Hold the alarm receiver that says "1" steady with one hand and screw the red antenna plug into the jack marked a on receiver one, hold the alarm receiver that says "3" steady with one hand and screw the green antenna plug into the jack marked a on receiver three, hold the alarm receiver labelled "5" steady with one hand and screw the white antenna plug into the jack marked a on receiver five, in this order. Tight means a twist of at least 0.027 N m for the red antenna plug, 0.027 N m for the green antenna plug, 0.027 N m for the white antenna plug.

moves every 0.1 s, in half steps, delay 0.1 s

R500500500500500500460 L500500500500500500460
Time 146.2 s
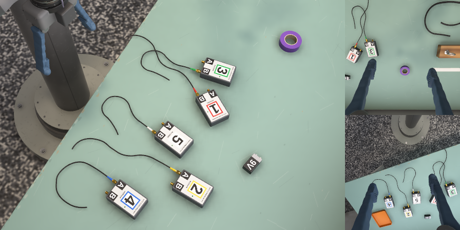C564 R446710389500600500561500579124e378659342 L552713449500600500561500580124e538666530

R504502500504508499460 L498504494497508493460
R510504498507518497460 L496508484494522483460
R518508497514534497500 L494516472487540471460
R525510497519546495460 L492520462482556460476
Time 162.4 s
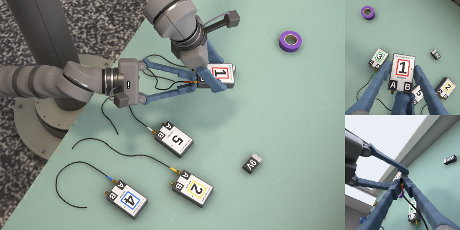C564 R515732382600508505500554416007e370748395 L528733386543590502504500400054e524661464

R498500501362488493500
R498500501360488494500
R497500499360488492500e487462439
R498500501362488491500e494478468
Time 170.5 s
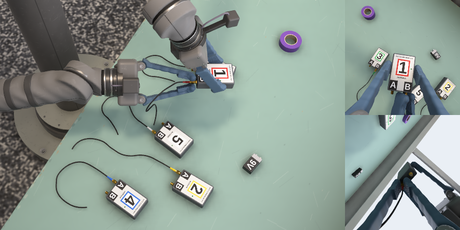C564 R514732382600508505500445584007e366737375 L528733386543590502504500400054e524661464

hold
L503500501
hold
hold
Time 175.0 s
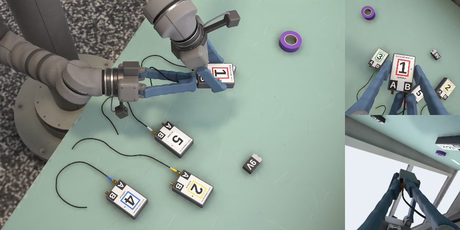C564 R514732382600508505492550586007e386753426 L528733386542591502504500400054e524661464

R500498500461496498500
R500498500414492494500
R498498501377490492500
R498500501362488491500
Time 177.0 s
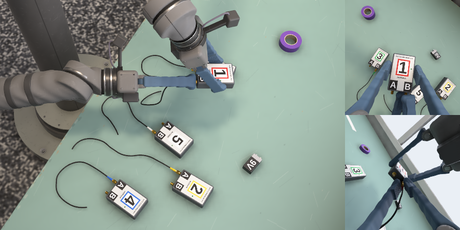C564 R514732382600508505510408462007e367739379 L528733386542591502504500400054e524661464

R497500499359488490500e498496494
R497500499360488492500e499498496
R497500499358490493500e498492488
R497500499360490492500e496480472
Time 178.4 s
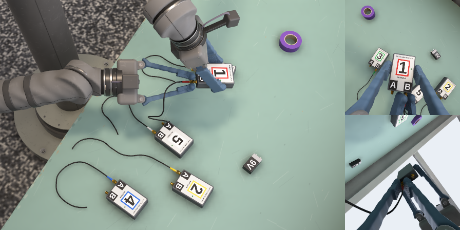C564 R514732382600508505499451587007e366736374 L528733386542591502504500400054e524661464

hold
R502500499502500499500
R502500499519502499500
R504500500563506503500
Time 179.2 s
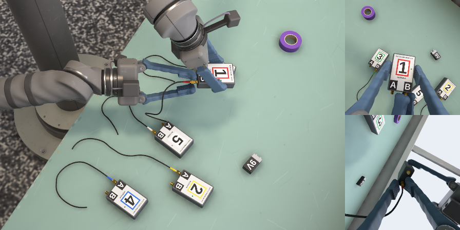C564 R514732382600508505505409541016e367743384 L528733386542591502504500400054e524661464

R501500502642512507500
R500500500642512507500
R500500500640512508500
R500500500640512508500e546530615
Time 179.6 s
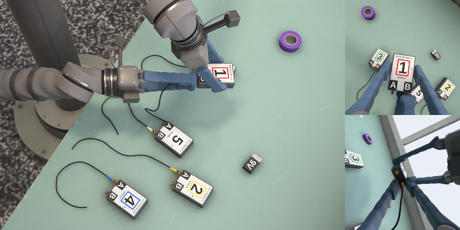C564 R514732382600508505509406466016e371749396 L528733386542591502504500400054e524661464

R500500500640512508500e553522615
R500502500640512508500e556514611
R500502500640512508500e558504602
R500500500643512509500e553498587
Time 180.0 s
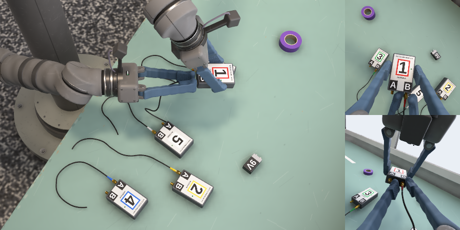C564 R514732382600508506508465406016e379753416 L528733386542591502504500400054e524661464

R500500500643512509500e532496550
R500500500641512510500e514498520
R500500500641512510500e501500504
R500500500643512509500e501500502
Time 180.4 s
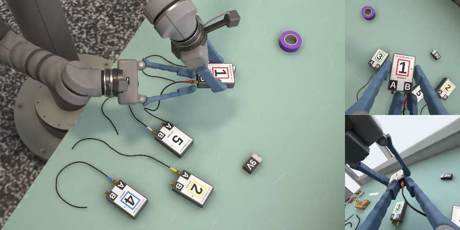C564 R514732382600508506501549413016e386753426 L528733386542591502504500400054e524661464

R500500500643512509500e501500504
R500500500642512507500e500500500
R500500500642512507500e497500497
R500500500643512509500e496500495
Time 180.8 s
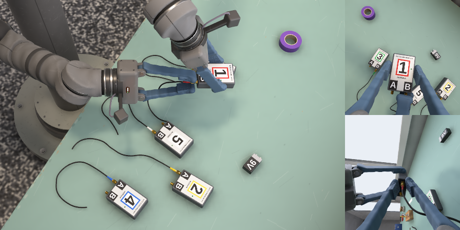C564 R514732382600508505493599492016e386753426 L528733386542591502504500400054e524661464

R500500500643512509500e499500498
R500500500643512509500e503500501
R500500500625510508500e503500503
R500500500581506503500e503500501
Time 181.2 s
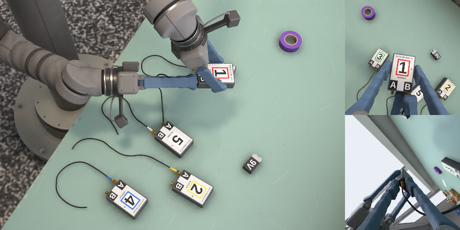C564 R514732382600508505491570571016e386753427 L528733386542591502504500400054e524661464

hold
hold
hold
hold
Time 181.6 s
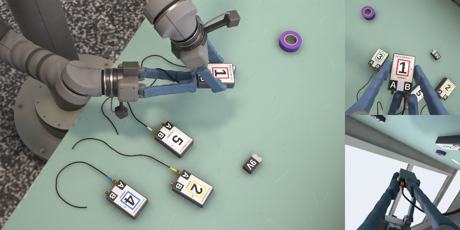C564 R514732382600508505492550586016e386753427 L528733386542591502504500400054e524661464

R500500500500500500484
hold
hold
hold
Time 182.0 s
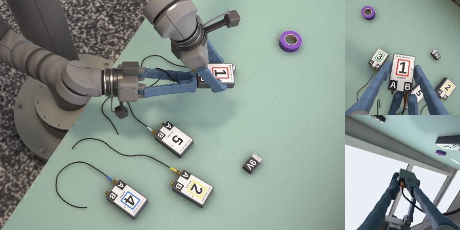C564 R514732382600508505492550586009e386753427 L528733386542591502504500400054e524661464

R500500500496500501500
R500500500461498498500
R500500500414494494500
R499500498378490494500
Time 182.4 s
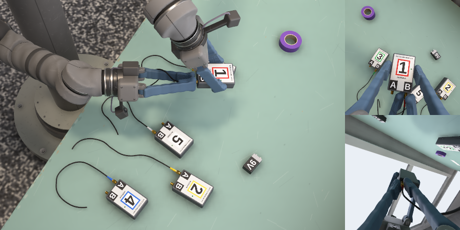C564 R514732382600508505491555583007e386753426 L528733387542591502504500400054e524661464

R499500498362488493500
R500500500358488493500
R498500501358488493500
R498500501358488493500
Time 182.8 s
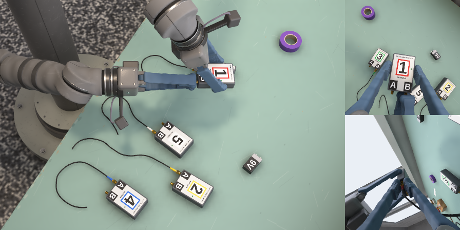C564 R514732382600508505491598519007e377753410 L528733386542591502505500400054e524661464

R498500501358488493500e460462391
R500500500360488492500e465456391
R499500498360488492500e472450399
R497500499360488492500e480450409
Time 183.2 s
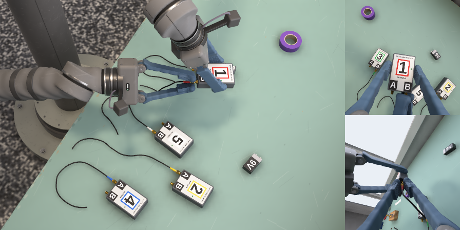C564 R514732382600508505497578437007e369747392 L528733386542591502504500400054e524661465

R497500499358488493500e486460435
R498500501358488493500e493478466
R500500500358488493500e498490484
R500500500360488492500e498496494
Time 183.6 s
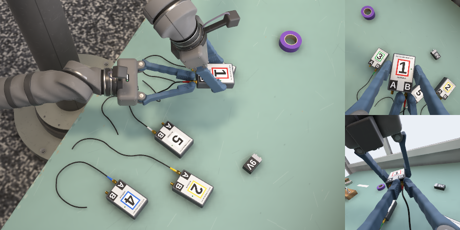C564 R514732382600508505506491401007e367740379 L528733386542591502504500400054e524661464

R498500501359488490500e499498496
R497500499357488491500e497500499
R498500501357488491500e498502501
R498500501358488493500e498500501
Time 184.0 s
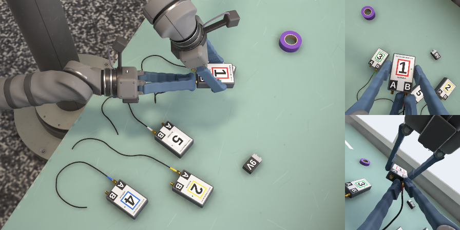C564 R514732382600508505509425434007e366739379 L528733386542591502504500400054e524661464

R498500501358488493500e499498496
R498500501358488493500e499498496
R498500501357488491500e498496494
R497500499357488491500e496494491
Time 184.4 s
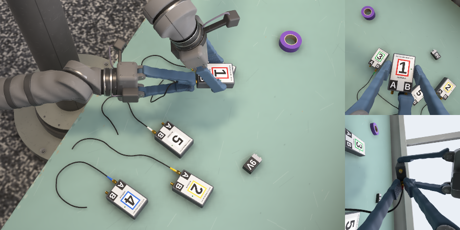C564 R514732382600508505507401515007e366739379 L528733387542591502504500400054e524661464

R497500499360488492500e495482476
R497500499397492495500e496480474
R500500500444496498500e499486481
R500500500480498499500e500494494
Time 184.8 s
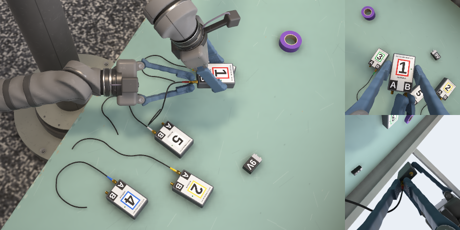C564 R514732382600508505500447584007e366737375 L528733386542591502505500400054e524661464

Re499498498
R500500500
hold
R498500501
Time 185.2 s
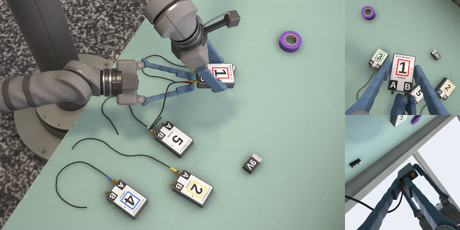C564 R514732382600508505499451587007e366736375 L528733386542591502504500400054e524661464

R496500500
R493498498
R493498498
R492498501
R493498505
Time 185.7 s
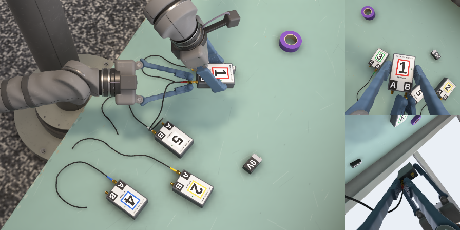C564 R513732381600508505499450587007e365736375 L528733386542591502504500400054e524661464

R495500510
R498500516
R498500522
R497500527
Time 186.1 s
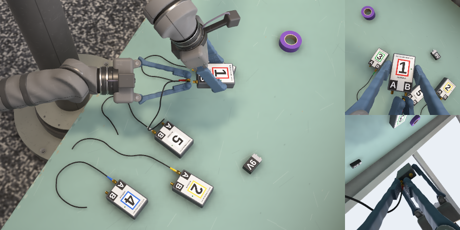C564 R512732383600508505499450587007e364737376 L528733386542591502504500400054e524661464

R498500529
R499498526
R500500522
R503500514
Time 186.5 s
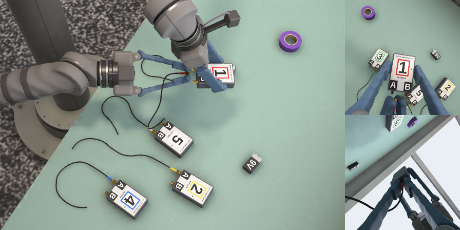C564 R511732388600508505499450587007e364740380 L528733386542591502504500400054e524661464

R504500509
R506500504
R504502500
R506502500
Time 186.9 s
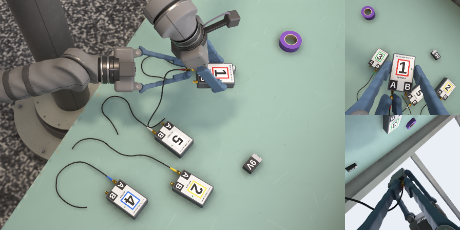C564 R512732390600508505499450587007e365741381 L528733386542591502504500400054e524661464

R506500500
R507500502
R506500500
R506500500
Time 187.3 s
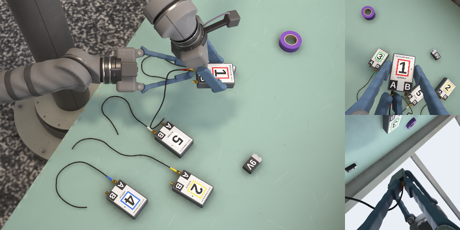C564 R513732390600508505499450587007e366741381 L528733386542591502504500400054e524661464

hold
hold
R502500499
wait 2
R502500499548504503500
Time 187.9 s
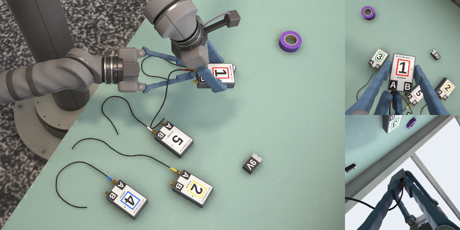C564 R514732390600508505499450587007e367741381 L528733386542591502505500400054e524661464

R502500499596508506500
R502500499631512507500
R500500500642512507500
R500500500645512509500
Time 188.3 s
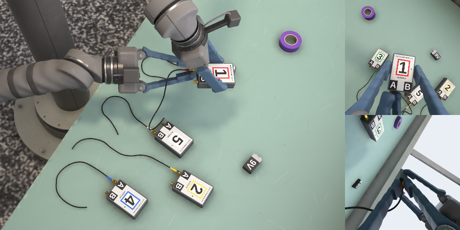C564 R514732390600508505504418557007e368745388 L528733386542591502505500400054e524661464

R502500499645512509500
R503500501645512509500
R503500501644514507500e547528628
R502500499644514507500e552518630
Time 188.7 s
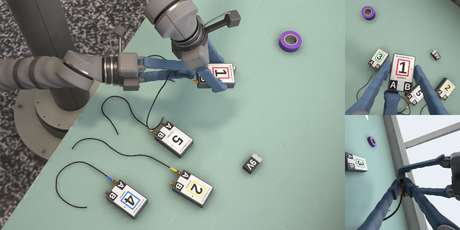C564 R514732390599508506510404474007e372752405 L528733386542591502505500400054e524661464

R502500499644512507500e560508627
R502500499645512509500e556500607
R502500499645512509500e537496567
R500500500643512509500e515498527
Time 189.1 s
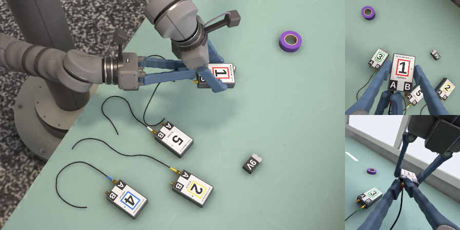C564 R514732390600508506508469405007e383754429 L528733386542591502505500400054e524661464

R500500500643512509500e505500507
R502500499645512509500e503500501
R502500499645512509500e503500501
R502500499643512509500e503500503
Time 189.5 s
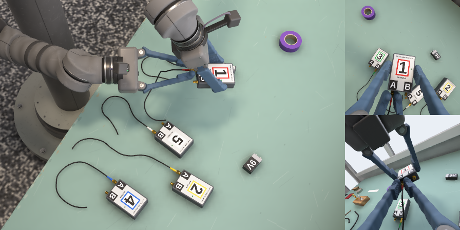C564 R514732390600508505500553415007e383754430 L528733386542591502505500400054e524661464

R502500499643512509500e502500499
R502500499643512509500e498500494
R500500500642510507500e499500496
R500500500642510507500e499500498
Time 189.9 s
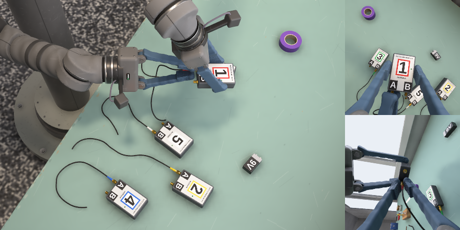C564 R514732390600508505493599486007e383754430 L528733386542591502505500400054e524661464

R498500501642510507500e500500500
R497498499643510509500e500500500
R496498500636510508500e495502493
R497498499595508506500e493502492
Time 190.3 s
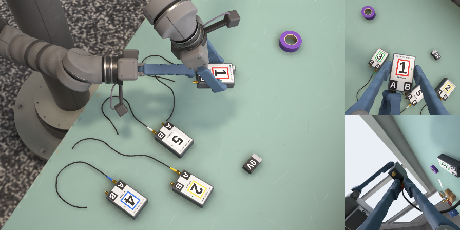C564 R514732390600508505491581558007e383754430 L528733386542591502505500400054e524661464

R497500499548504503500
hold
hold
hold
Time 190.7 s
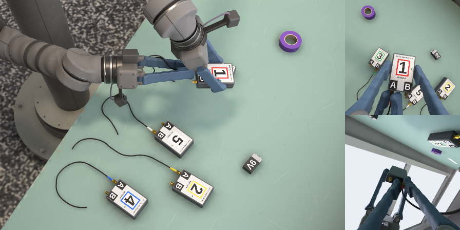C564 R514732390600508505492550586007e382754429 L528733386542591502505500400054e524661464

hold
R498500501500500500510
R498500501500500500509
hold
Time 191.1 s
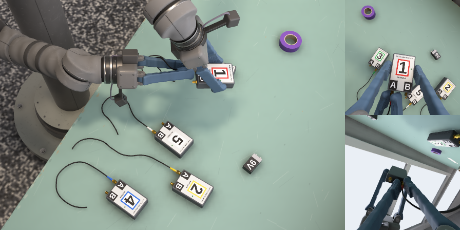C564 R514732390600508505492549587007e382754430 L528733386542591502505500400054e524661464

hold
hold
hold
R502500499473498497500
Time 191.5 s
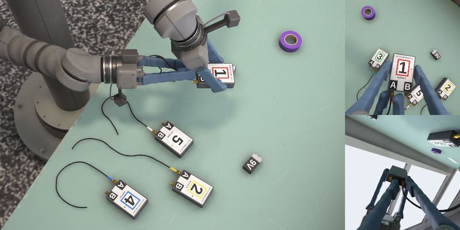C564 R513732390600508505492550586016e382754430 L528733386542591502504500400054e524661464

R504500500428494496500
R504500500386490494500
R502500499364488492500
R500500500358488493500e450486380
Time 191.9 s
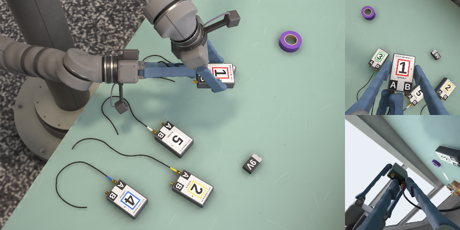C564 R514732390600508505490583556016e379754422 L528733386542591502504500400054e524661464

R500500500357488491500e453476379
R498500501359488490500e461468382
R498500501360488492500e468462388
R497500499360488492500e477462406
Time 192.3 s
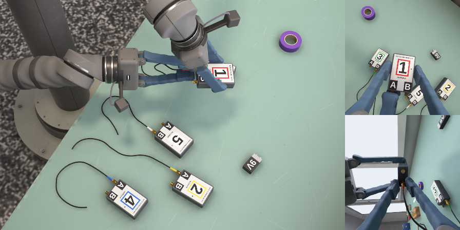C564 R514732390600508505494596472016e371751402 L528733386542591502504500400054e524661464

R500500500358488493500e488472440
R500500500360488492500e495486470
R501500502358488493500e498492484
R500500500358488493500e499496492
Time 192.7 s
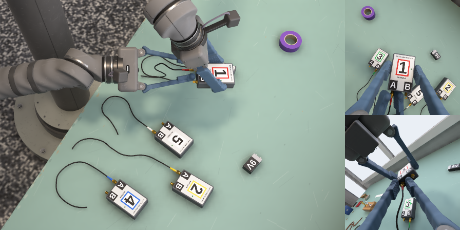C564 R514732390600508505501541409016e368746390 L528733386542591502504500400054e524661464

R500500500358488493500e499498496
R500500500358488493500e501500502
R500500500358488493500e499502503
R500500500358488493500e499498496
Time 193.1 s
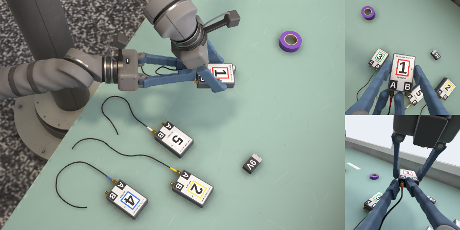C564 R514732390600508505508456410016e368746389 L528733386542591502504500400054e524661464

R500500500358488493500e498498494
R500500500358488493500e499498496
R500500500358488493500e500500500
R500500500358488493500e501502502
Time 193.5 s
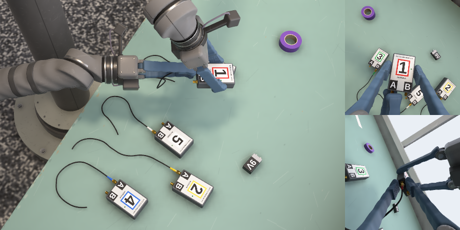C564 R514732390600508505509403476016e368745389 L528733386542591502504500400054e524661464

R500500500357488491500e499498496
R500500500357488491500e498492484
R500500500356488493500e496478463
R500500500382490494500
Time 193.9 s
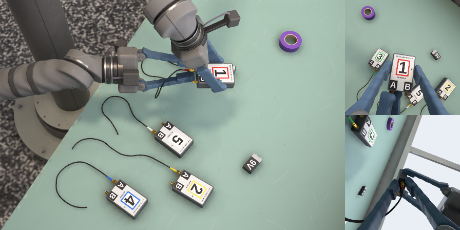C564 R514732390600508505502426567016e367744386 L528733386542591502504500400054e524661464

R500500500430494497500
R500500500471498498500
hold
hold
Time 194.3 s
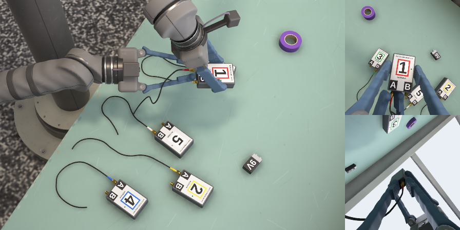C564 R514732390600508505500451587016e367742382 L528733386542591502504500400054e524661464

hold
R500500500502500499484
hold
hold
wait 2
